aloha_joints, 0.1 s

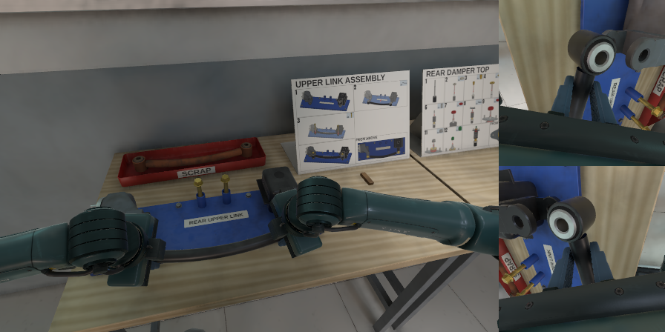R joints 52 47 -70 127 -137 86 152, 419 -149 81, 41 7 -91, -89 -17 -42, 24. L joints 69 43 -89 125 -134 81 163, 420 117 81, 41 -7 -91, 89 -19 42, 24. Torso joints 397. Base. Head -11 39. Camera 114 -17 536, 76 -15 -63, -20 -98 0
[1.206, 0.753, -1.550, 2.187, -2.337, 1.413, 2.845, 0.22, 0.910, 0.829, -1.218, 2.220, -2.394, 1.505, 2.654, 0.22, 0.397, 0.000, 0.000, 0.000, -0.200, 0.679]

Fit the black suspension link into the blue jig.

[1.209, 0.748, -1.564, 2.171, -2.344, 1.402, 2.840, 0.00, 0.906, 0.826, -1.219, 2.203, -2.400, 1.489, 2.647, 0.00, 0.397, 0.000, 0.000, 0.000, -0.199, 0.680]
